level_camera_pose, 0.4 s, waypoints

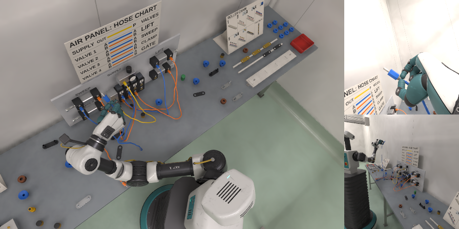R -130 759 400, -3 25 97, 75 -63 19, 0, tips 17 38 106, 19 53 108, 7 45 62, -10 43 56, -22 42 51. Base. Camera 2301, 10 90 43, 99 -11 0
R467690350497525597575437519000t500500500i500500500m500500500r500500500l500500500 B500500500

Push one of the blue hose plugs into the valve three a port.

R484724369504565576557436552000t502514492i503487492l501500500
